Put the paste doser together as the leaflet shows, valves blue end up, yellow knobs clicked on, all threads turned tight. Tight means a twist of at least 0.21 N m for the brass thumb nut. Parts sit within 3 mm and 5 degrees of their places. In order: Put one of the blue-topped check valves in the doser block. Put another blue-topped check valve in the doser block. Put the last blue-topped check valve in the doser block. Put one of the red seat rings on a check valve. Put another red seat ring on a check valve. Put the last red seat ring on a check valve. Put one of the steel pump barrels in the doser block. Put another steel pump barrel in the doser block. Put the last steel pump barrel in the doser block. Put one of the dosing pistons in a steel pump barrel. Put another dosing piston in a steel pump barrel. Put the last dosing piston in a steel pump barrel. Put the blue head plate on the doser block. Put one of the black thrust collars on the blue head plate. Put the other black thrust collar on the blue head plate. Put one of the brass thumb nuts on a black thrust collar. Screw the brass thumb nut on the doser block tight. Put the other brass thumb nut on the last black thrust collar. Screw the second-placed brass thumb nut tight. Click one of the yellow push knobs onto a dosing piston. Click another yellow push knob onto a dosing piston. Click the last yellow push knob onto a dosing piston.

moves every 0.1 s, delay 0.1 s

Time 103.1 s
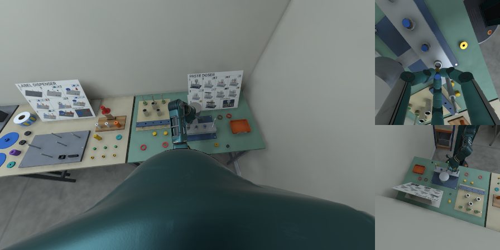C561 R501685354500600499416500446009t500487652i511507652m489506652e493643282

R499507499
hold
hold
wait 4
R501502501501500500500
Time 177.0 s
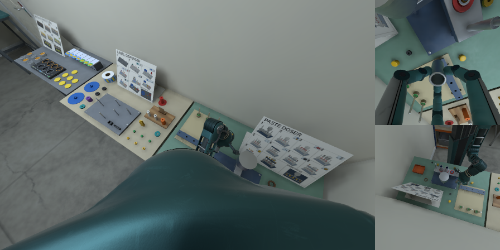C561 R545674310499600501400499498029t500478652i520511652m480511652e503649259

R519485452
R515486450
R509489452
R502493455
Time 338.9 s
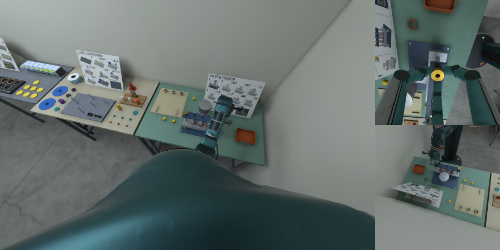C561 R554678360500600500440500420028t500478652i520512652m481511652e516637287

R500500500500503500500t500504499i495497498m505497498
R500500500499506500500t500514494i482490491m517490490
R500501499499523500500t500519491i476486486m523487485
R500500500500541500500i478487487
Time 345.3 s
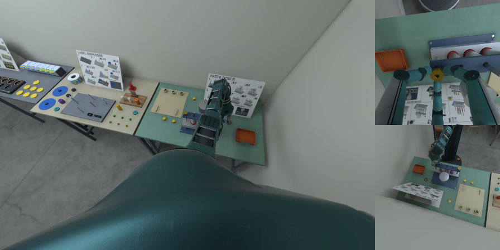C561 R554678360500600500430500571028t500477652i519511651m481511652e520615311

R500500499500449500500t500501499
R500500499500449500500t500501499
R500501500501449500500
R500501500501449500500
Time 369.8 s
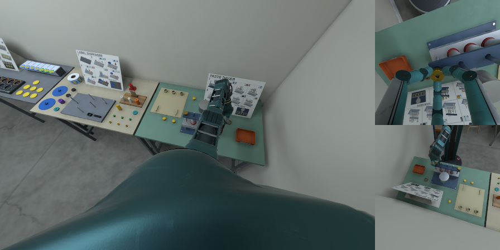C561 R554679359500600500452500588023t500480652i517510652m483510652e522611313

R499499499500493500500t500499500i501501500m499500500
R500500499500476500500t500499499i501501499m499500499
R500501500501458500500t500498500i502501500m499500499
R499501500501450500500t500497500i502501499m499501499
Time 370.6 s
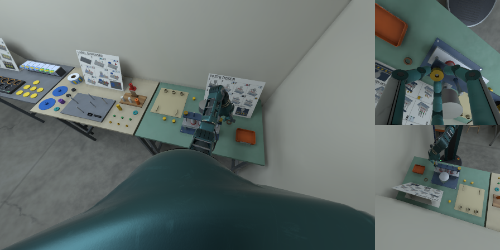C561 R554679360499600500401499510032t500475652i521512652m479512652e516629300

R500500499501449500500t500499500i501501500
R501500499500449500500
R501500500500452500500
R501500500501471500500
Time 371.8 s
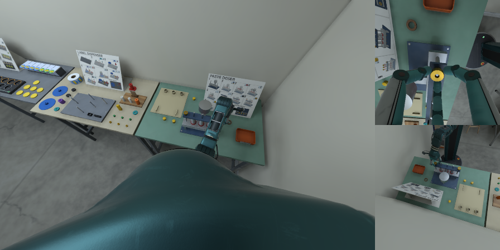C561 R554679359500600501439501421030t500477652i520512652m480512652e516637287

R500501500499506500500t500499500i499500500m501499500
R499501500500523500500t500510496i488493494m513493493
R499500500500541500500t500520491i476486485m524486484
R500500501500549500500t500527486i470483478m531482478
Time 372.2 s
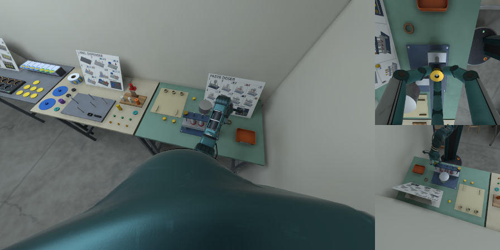C561 R554679359500600500426500433026t500477652i518510652m482510652e516637289

R500500501500551500500m530483479
R501499501500551500500i472484480m529483479
R501499501499551500500i473484481
R501499501499551500500t500526486
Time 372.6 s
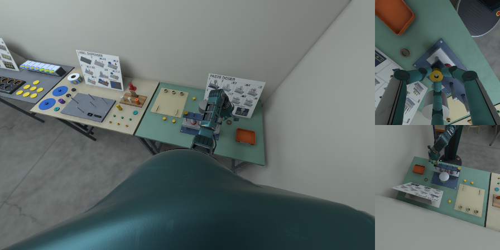C561 R554679359500600501400500502023t500478652i516509651m483510651e515631298

R501499500499551500500
R502499500500551500500
R502499499500547500500
R501498498499529501500
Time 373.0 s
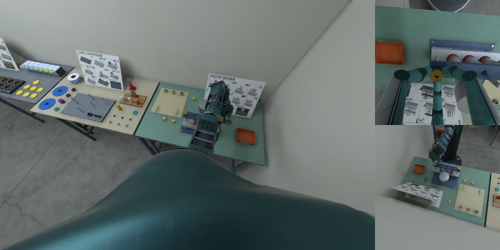C561 R554679360501600500430500572023t500478652i516509651m483510651e520618310

R501498498499511501500
hold
hold
R501499498500498501500t500520490i479488487m522486486
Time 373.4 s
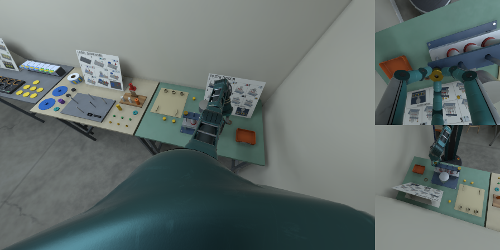C561 R554679359501600499452501588023t500478652i516509651m483510651e522611313

R501499498500497501500t500507497i493496496m508495496
R501499498501497501500t500499500i501500500m499500500
R501499498500494501500t500499500
R501500499500476501500t500498500i500500499m499501500
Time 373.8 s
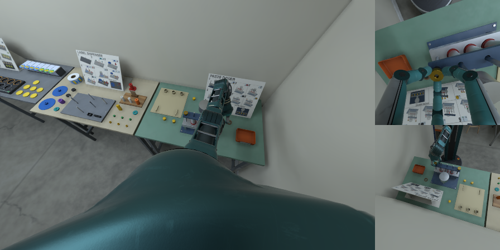C561 R554679359501600500450501586025t500478652i517510651m483510652e522612313

R500500499500458501500t500498500i500500499
R499500499500450500500
R499500499500448500500t500501500
R500500499500448500500t500501500
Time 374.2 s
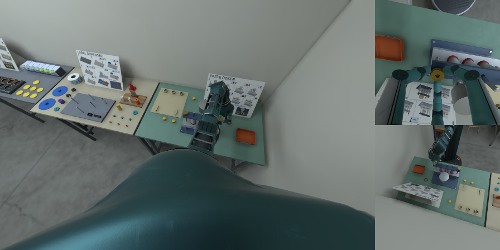C561 R554679360500600500412500548030t500475652i519511651m481511652e517623306

R500500499501449500500
R500501499501449500500
R500501500500449500500
R500500500500449500500i501501500m499501500
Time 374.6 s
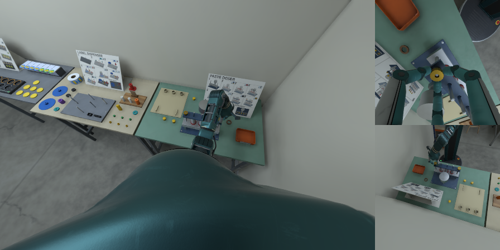C561 R554679359500600500404500472029t500476652i519511651m481511652e515634294

R500500500501452500500
R501500500501470500500
hold
Rt500499500i501501501m499501500
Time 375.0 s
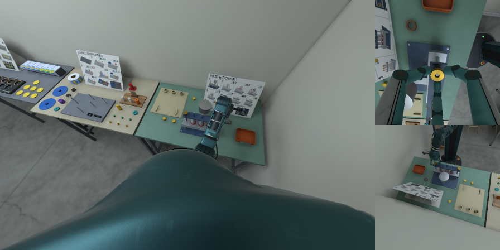C561 R554679360501600500440500420030t500476652i520512651m480512652e516637287

hold
Rt500502500i500500501m502499500
R500500499500501500500t500504501i497498501m503498501
R500500499500502500500
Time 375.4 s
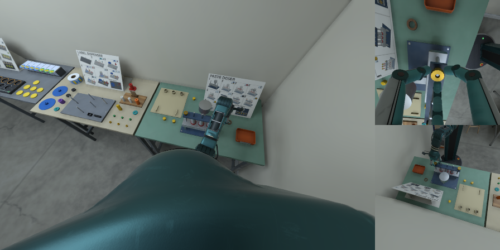C561 R554679359500600500441500419032t500476652i521512652m479512652e516637287

R500500500500503500500t500499500i496498500m504498500
R500501500500503500500i495497500m501499500
R499501500500503500500t500512496i488493494m513493494
R499500500500506500500t500522490i477486485m524486485
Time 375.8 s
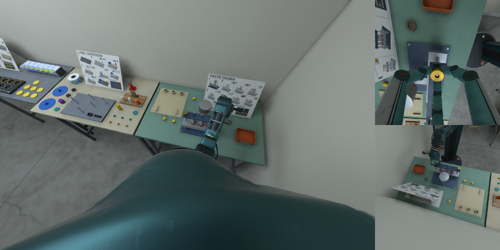C561 R554679359500600500438501422027t500477653i518510653m481511653e516637287

R500500501500523501500t500528485i468482476m532481476
R499500500499541501500
R499500500499549500500
R499500500500551499500
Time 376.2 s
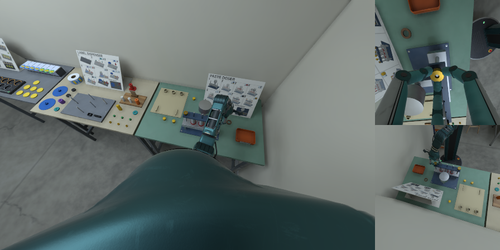C561 R554679359499600500415499447022t500480652i516509652m483510652e515636290

R500500500500551499500
R500500500499551500500
R500499500499551500500
R500499500499551500500
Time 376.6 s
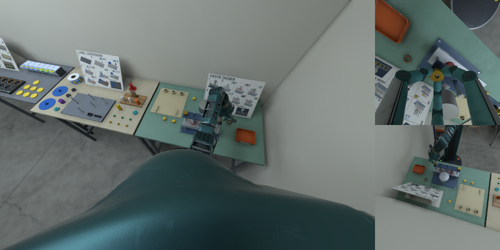C561 R554679359500600501401500512022t500480652i516509652m483510652e516628301

R500499500500551500500
R500499500500547500500
R500499499499529500500
hold
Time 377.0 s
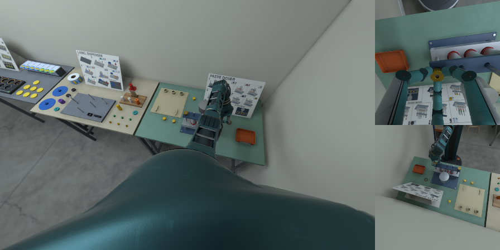C561 R554679359500600500444500583022t500480652i516509652m483510652e521614312

R500499499500501500500
hold
hold
R500499499500499500500t500514494i483491491m518491491
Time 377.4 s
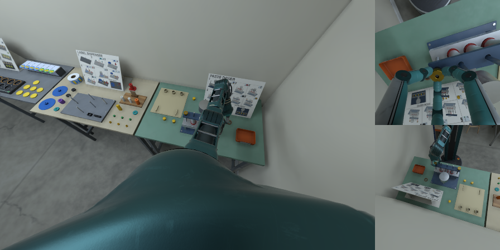C561 R554679359501600500452501587022t500480652i516509652m483510652e522611314

R500499499500498500500t500499500i499500500m501500500
R500499499500497500500i501500500m499500500
R500500499500493500500t500499500i501500500m499500500
R500500500501476501500t500499499i501501499m499500499
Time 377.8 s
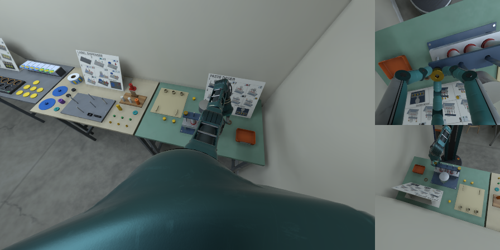C561 R554679359500600499449501586026t500478652i518510653m481511653e522612313

R500500500501458501500t500498499i501501499m499501499
R500500500500450500500t500497499i502501499m498501499
R500500499500449499500t500498500
R499500499500449499500t500500501
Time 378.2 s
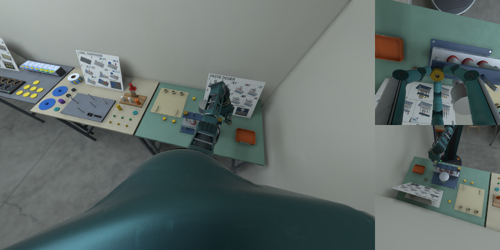C561 R554679360499600500417499556029t500476652i519511652m480511652e518623306

R499501499500448500500t500500501i502501501
R500501500501449500500m499501501
R501500499501449500500
R501500499500449500500
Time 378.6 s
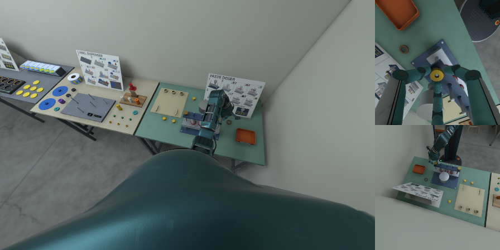C561 R554679360500600500404500472033t500475652i522512652m478512652e515634294

R500500500500452500500t500499500
R500500500501471500500
R501500500501490500500
hold
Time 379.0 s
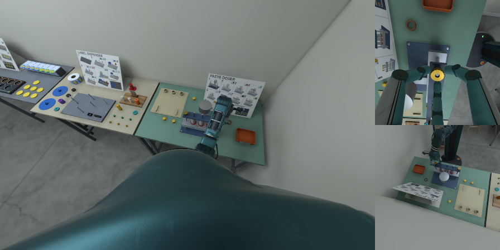C561 R554679360500600500438500421034t500474652i522513653m478513653e516637287

hold
R500500499500502500500t500503500i497498500m503498500
R500500499500503500500t500505500i495497500m505497500
R499500500500503500500t500505500
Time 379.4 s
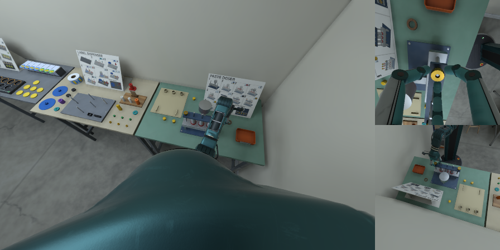C561 R554679359500600500440500420034t500475652i521512653m478513653e516637287

Rt500505500i495497500m505497500
R500501500500502500500t500501499i498499499m501499499
R500501500500506500500t500510495i486492492m513492493
R499501500499524500500t500519490i475486484m524486484
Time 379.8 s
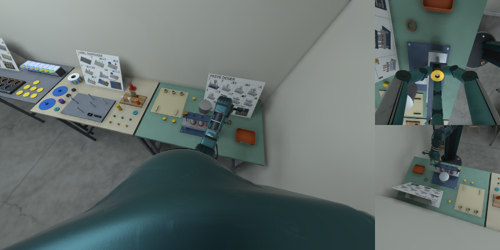C561 R554679359500600500438501422026t500478653i518511653m482511653e516637287

R499500500499542500500
R500500500500549500500t500520490i476486485m524486485
R500499500500551500500t500522489i473484482m527485483
R500499500500551500500t500524487i470483479m529483479
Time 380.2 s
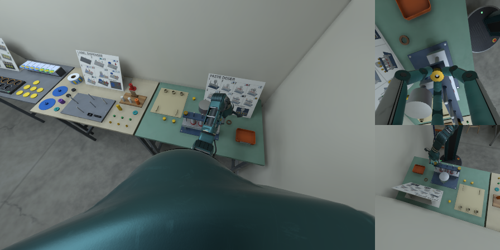C561 R554679359500600500407500464023t500480652i517510652m483510652e515635292

R500500500499551500500t500519491i477486486m523486486
R500499500499551500500t500518491i478487486m522487486
R500499500500551499500t500519491i476486485m524486485
R500499500500551500500t500522489i473484482m527484482
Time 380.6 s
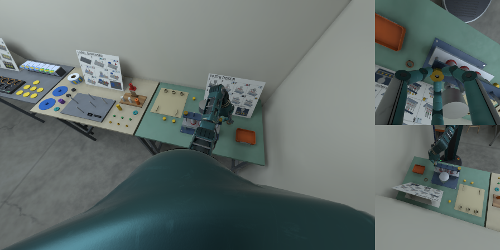C561 R554679359500600500408499540023t500480652i517510652m483510652e517625304

R500499500499548500500t500524487i470483479m530483479
R500499499499530500500t500525486i469482478m531482478
R501499499500511500500t500526486
Ri472483480
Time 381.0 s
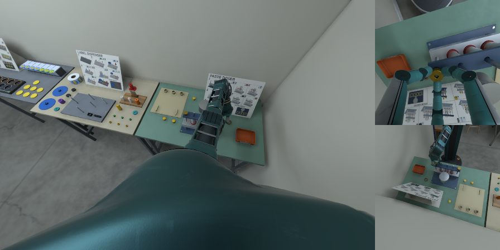C561 R554679359500600500449500586023t500479652i515509651m483510652e522611314

hold
R502499498
hold
hold
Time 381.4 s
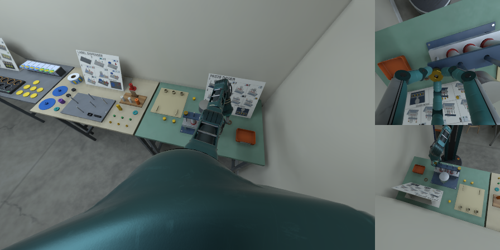C561 R554679359500600500451500587022t500479652i515509651m483510652e523611314

R502499498500500500500t500521490i478487486m524485485
R502499498500499500500t500507497i492495496m509494496
R502499498500498500500t500499500i501500500m499500500
R502500498501494500500t500499500
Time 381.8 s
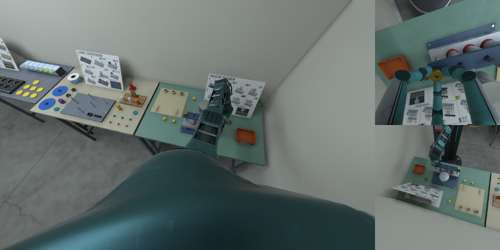C561 R554679359500600499450500586024t500478652i516509652m482510653e523611314

R502500499501476500500t500498500i501501500m499500500
R501500500501457500500i501500499m499500499
R500501499500449499500t500497500i500500499m498501500
R500501499500452499500t500499500i500500499m498501500
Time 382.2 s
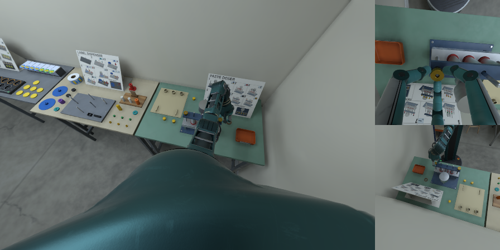C561 R554679360499600500417499556029t500475652i519511652m480511652e519619309

R500500500500470499500
hold
Ri502501500
hold
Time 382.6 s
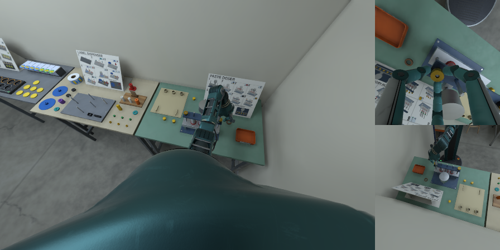C561 R554679360500600500403500522031t500475652i519511652m479512652e516628302

hold
hold
Ri501501501m499500500
R499500500
hold
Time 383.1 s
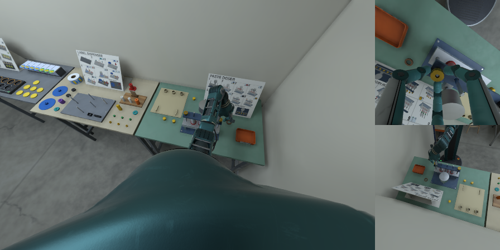C561 R554679360500600500403501523033t500475652i521512652m478512653e516628301

Ri501501500
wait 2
R500499500500501500500t500505500i496498500m504497500
R500500500500502500500
R500500500500502500500t500505500i496497500m505497500
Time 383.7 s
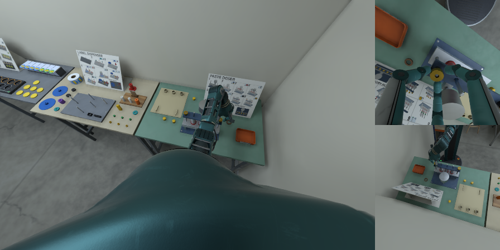C561 R554679360500600500403500523034t500475652i522513652m478513653e516628301

R500500500500503500500t500499500i496497500m505497500
R499500500500503500500i498499500m500500499
R499500500500506500500t500511495i488493494m513493493
R500500500500523500500t500523489i477487485m524486484
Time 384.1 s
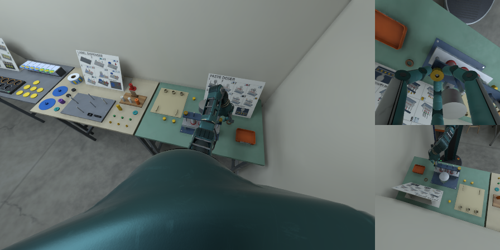C561 R554679360500600500404501527027t500476653i518511653m482511653e516627302

R500500500500541501500t500523489i476486484m525485484
R500500500500549500500t500524488i476486484m526485483
R501499500500547500500t500526486i475485483m528483481
R500499499500530500500t500528485i472483480m531481478
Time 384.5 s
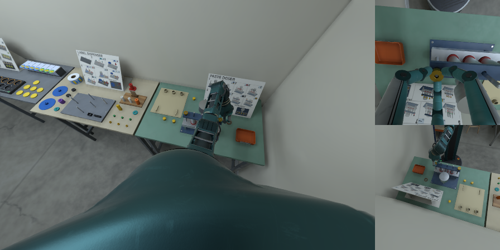C561 R554679360500600500430500571023t500479652i516509651m483510652e520618310

hold
R502499499500503500500t500527485i474484481m531481477
Ri475485482m531481478
Ri475485482m531480477
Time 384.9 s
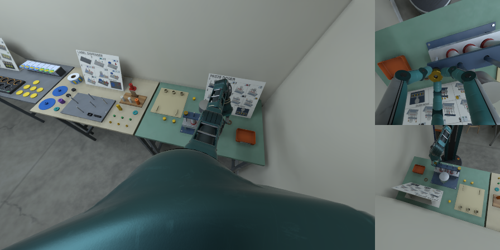C561 R554679359500600500451500587022t500478653i514508651m483510652e523611313

Ri475485482m531480477
Rt500522489i480488487m524484484
R502498499t500508497i493496497m509494496
Rt500499500i501500500m499500500
R502498499t500499500
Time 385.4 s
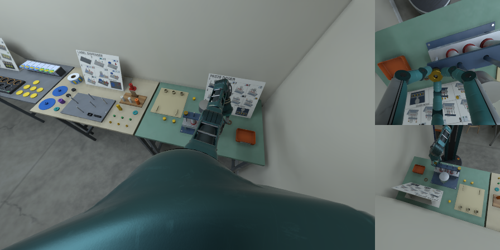C561 R554679359500600500451500587024t500477653i515509651m482510652e523611313

R502498499500497500500t500499500i501501500m499501500
R501498500500477500500t500498499i501501499m499500499
R500499500501456500500t500495499i504502499m496502499
R500500499501447500500t500496500i505503500
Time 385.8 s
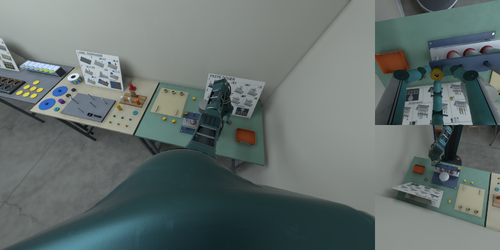C561 R554678360500600500432500573030t500475652i518511652m480512652e521614312

R500500499500445499500t500498500i506503500
R499500499500445499500i504502501
R500500499500450500500
R501496500500469500500
